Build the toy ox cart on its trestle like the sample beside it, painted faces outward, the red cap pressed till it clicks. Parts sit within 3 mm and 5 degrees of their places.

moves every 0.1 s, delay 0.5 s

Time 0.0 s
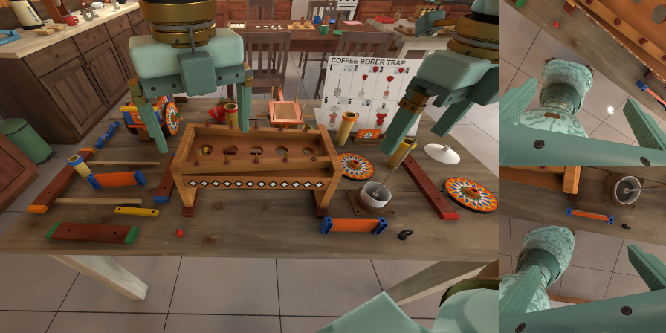C545 R567554318501600499592500538110e607481261 L485549314501600500592499538110e426500272 E477546

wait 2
R501499501501502502500
R504498503501504506500e512511497
R506497506502506509500e521519496 L500499499
R507498508502508512500e526526496
R507500510502509515500e529533497
R505502512501509518500e530540500
R503503514500509519500e530546505
R499505516499508520500e527551511
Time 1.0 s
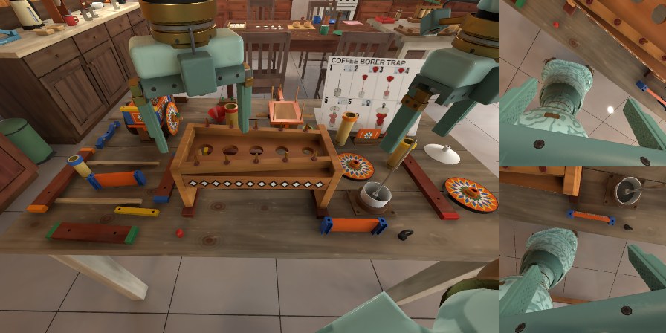C545 R567553319496600500593503535110e610483260 L486549314501600500592499538110e426500273 E477546

R492507517497505520500e522553518
R485508519496503519500e515553526
R478508520496500516500e508549532 L500500500
R471505519496498514500e500543539
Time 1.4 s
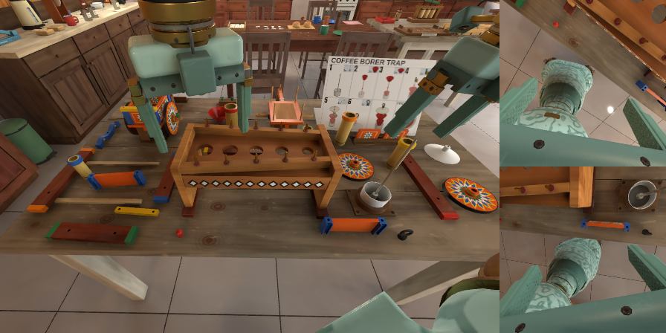C545 R570553323474596505594524523110e622498259 L485549314501600500592499538110e426500272 E477546

R467502518495496511500e494535542
R465500516496495508500e489524542
R464498514497494505500e485517540
R466495511498494503500e483511537
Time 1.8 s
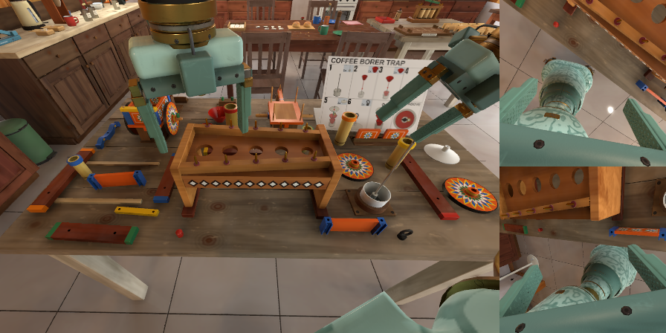C545 R567556331446584505584553513110e632521266 L485549314501600500592499538110e426500272 E477546

R470494508499495501500e484505531
R475494505500496500500e486500525
R481495503500497499500e489497518
R487496502500498499500e492496512
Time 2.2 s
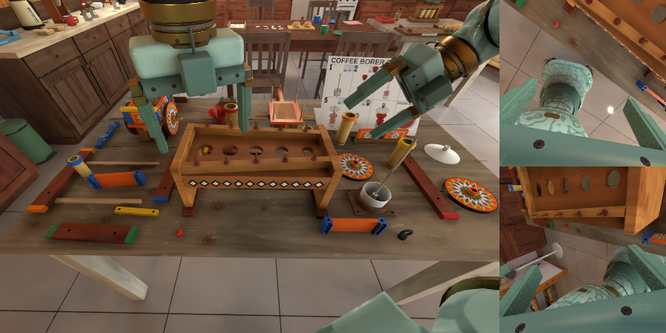C545 R553558339432573496572568513110e630537284 L486549314501600500592499538110e426500272 E477546

R494497501
R499499500
hold
hold
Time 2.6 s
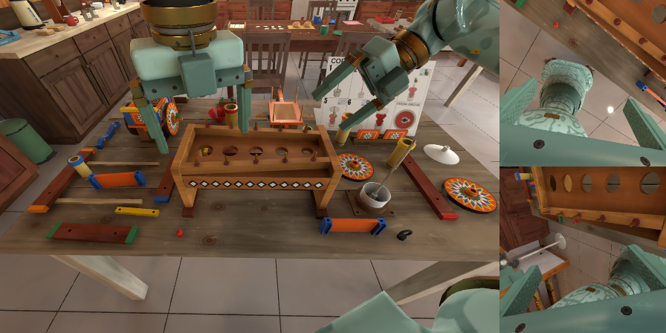C545 R540557344431572488570570517110e623540299 L485549314501600500592499538110e426500273 E477546

hold
hold
R498501498500498498500
R494505496500496495500
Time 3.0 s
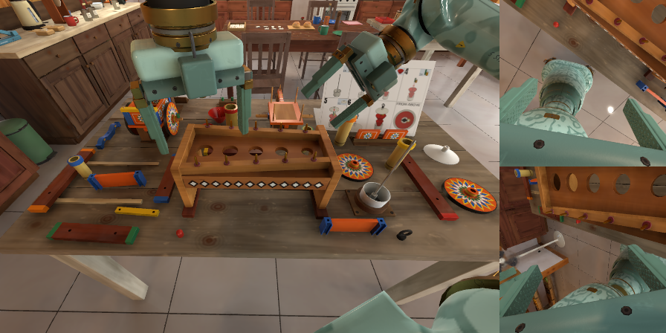C545 R536556344432572487570569518110e620539302 L485549314501600500592499538110e426500273 E477546

R489509494501495491500e490492512 Le500500499
R488511492502494487500e488485515
R490511491503493483500e484482517
R493511492505493479500e480477517 Le501499500
R498510496508494477500e479471514
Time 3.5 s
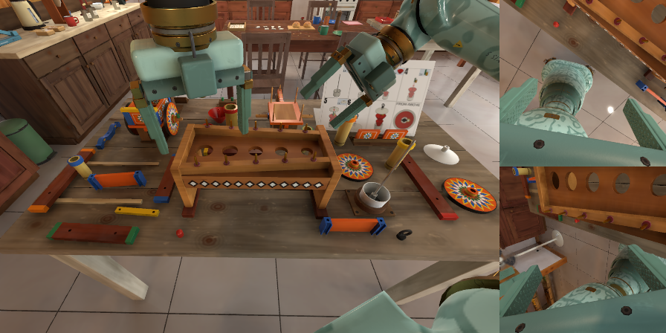C545 R536556344434574485571568520110e620539303 L485549314501600500592499538110e426500273 E477546

R504506500509496477500e480469510
R510502503510498478500e483469505
R513499504510499480500e486473502
R512497504508500484500e488476500
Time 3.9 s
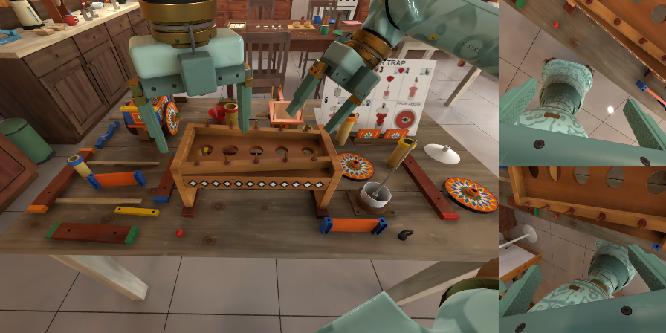C545 R531561341453587482581550529110e614534309 L486549314501600500592499538110e426500272 E477546

R509497504505501489500e492483499
R505497502503501495500
hold
hold
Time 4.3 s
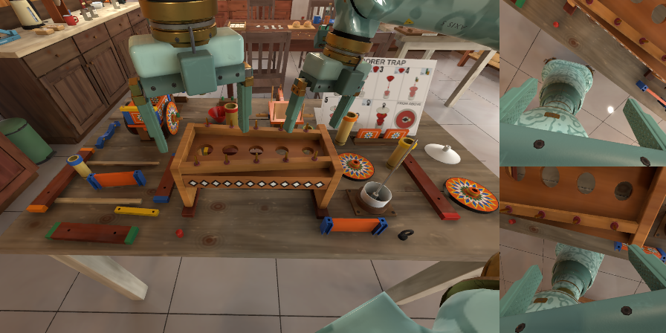C545 R534563341486599494591515539110e606520313 L486549314501600500592499538110e426499272 E477546

hold
hold
hold
E502500
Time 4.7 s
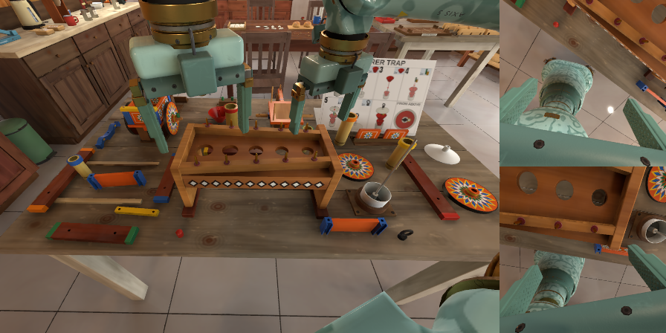C545 R537563342500600501592500538110e603513313 L486549314501600500592499538110e426499272 E477546

E519499
E547498
E573498
R500500500 E582497
E568498
hold
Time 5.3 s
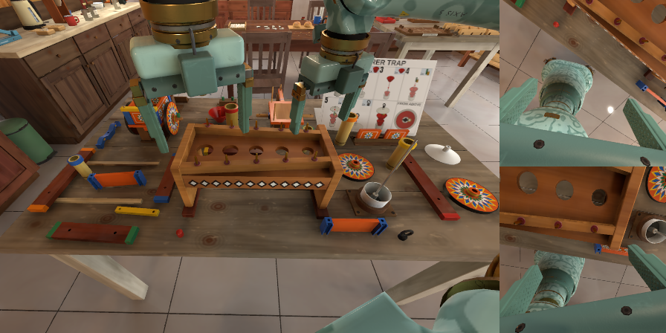C545 R538563342500600500593500538110e603513312 L486549314501600500593499538110e426499273 E478546

hold
hold
hold
hold
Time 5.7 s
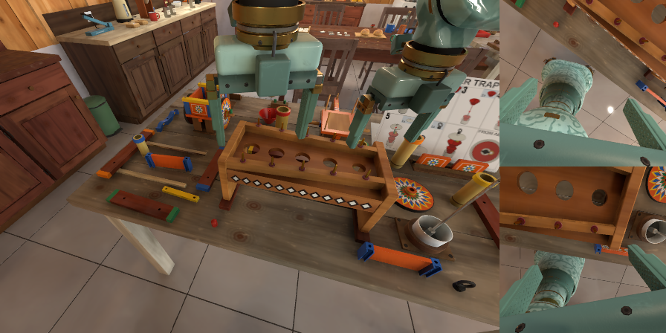C545 R567563327500600500600500509110e621513279 L510549315501600499600499509110e441500292 E494545

hold
hold
R491497499
R483494499
R481493500
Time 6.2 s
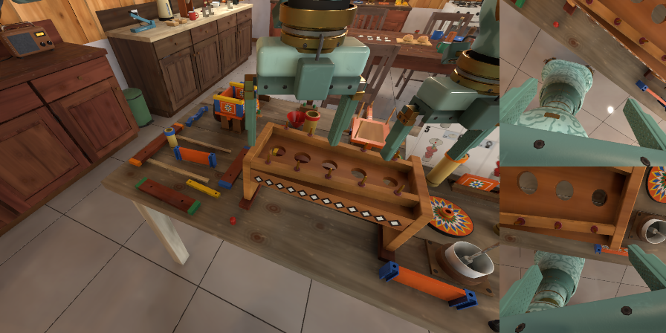C544 R576563320500600500600500500110e625513267 L518549314501600499600499499110e447500298 E500545

R484494500
R491496500
hold
R500500499
hold
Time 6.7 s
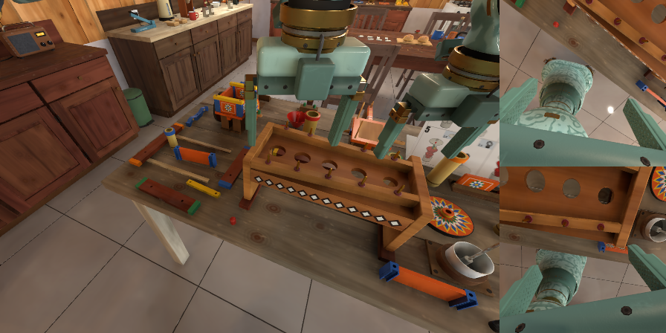C544 R571561320500600500600500500110e623512269 L518549314501600499600499499110e447500298 E500545

hold
hold
B501499496
B504496485
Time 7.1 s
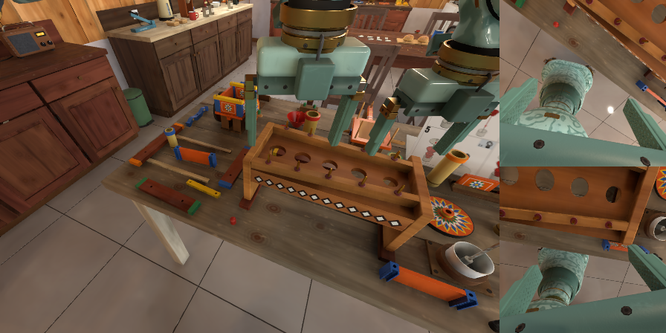C544 R568560320500600501600500500110e621509271 L518549314501600499600499499110e447500298 E500545

B509492469
B513488454
B516484443
B518482436
B519481433
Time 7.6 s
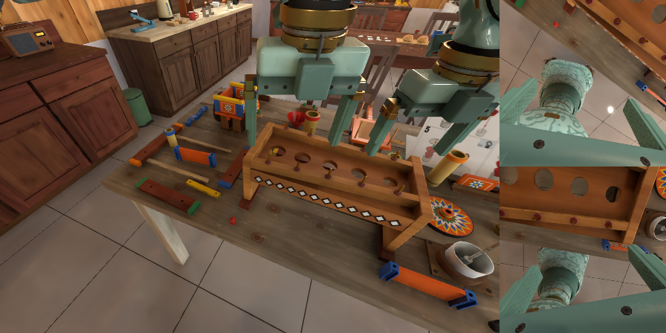C544 R568560320500600500600500500110e621509271 L518549314501600499600499499110e447500298 E500545

B519482434
B517484440
B514486449
B511489461
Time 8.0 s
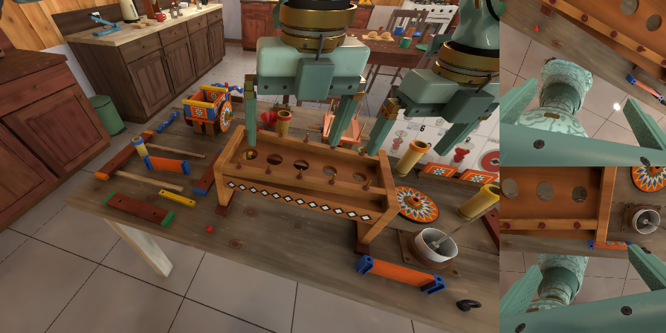C545 R568560320500600500600500500110e621509271 L518549314501600499600499499110e447500298 E500545

B507494476
hold
hold
hold
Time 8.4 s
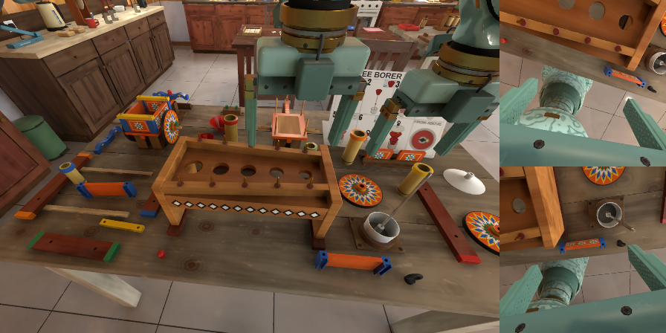C545 R568560320500600500600500500110e621509271 L518549314500600499600500499110e446500298 E500545

hold
hold
hold
hold
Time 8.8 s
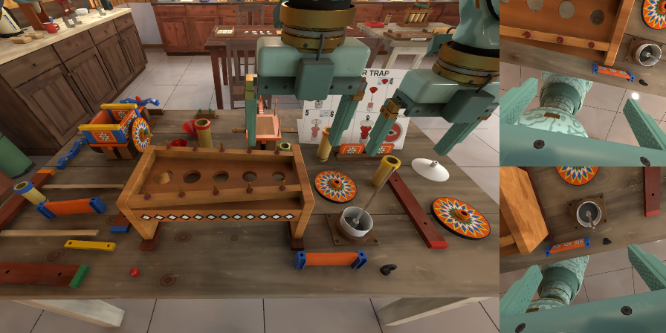C545 R568560320500600500600500500110e621509271 L518549314500600499600500499110e446500298 E500545

L484504502500495500460
L469508505500490500460
L457511508500487500460
L452512509500485500486
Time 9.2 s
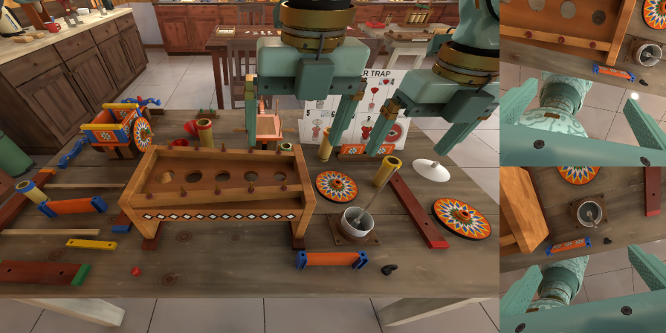C544 R568560320500600500600500500110e621509271 L518549314500600499600500499110e446500298 E500545

L451513508500484500500
L451513508500484501500
L450513508500484501500
L450513509500484500500
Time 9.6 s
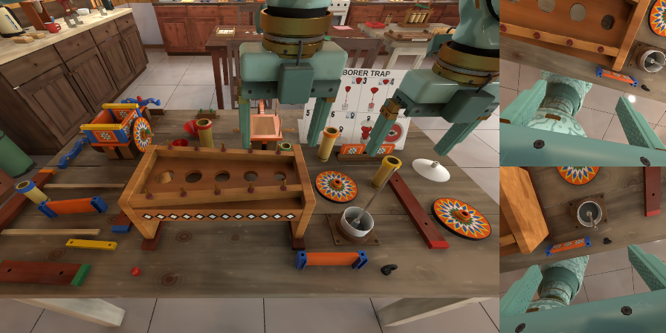C544 R568560320500600500600500500110e621509271 L511551315501600499600499507074e440500298 E500545

L450513509500484500500e461513489
L450513509499484501500
L451514509499485501500
L451513508500485501500
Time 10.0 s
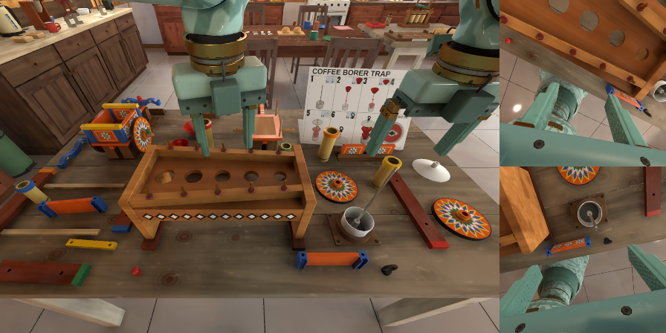C544 R568560320500600500600500500110e621509271 L490557319501600500595499530060e420501296 E500545

L450513508500484501500
L450513509500484501500
L451513509500484501500
L451513509500484501500
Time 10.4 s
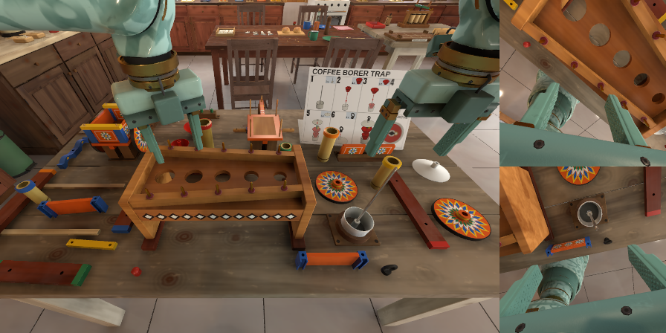C544 R568560320500600500600500500110e621510271 L465564324501600499583500556060e398508289 E500545

L451513509501484500500
L451514509501484500500
L450514509500484501500
L450513509500485501500
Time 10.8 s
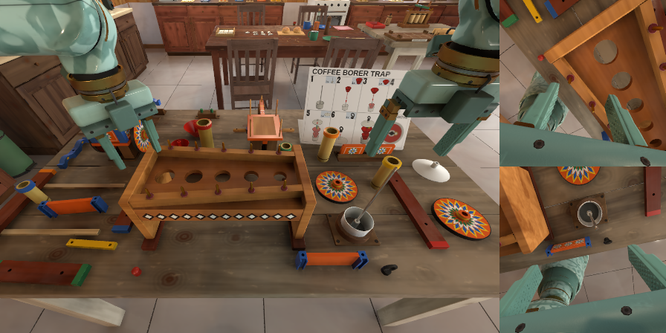C544 R568560320500600500600500500110e621510271 L445569328501600499569500572060e388512283 E500545

L451513508500485501500
L451513509500484501500
L451513509500484501500
L451513509501484501500
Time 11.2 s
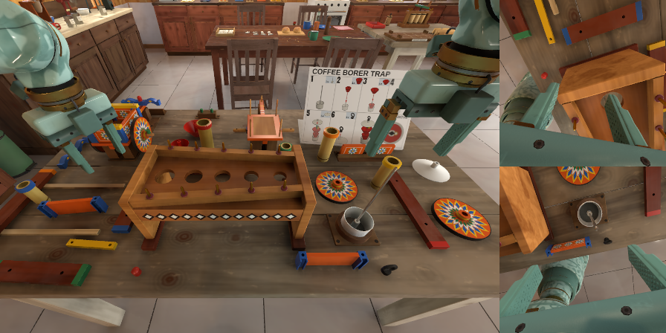C544 R568560320500600501600500500110e621510271 L423576332501600500549499587060e379519275 E500545

L452515509501484501500
L455519509500485500500
L465530507500487500500
L478541504501489501500
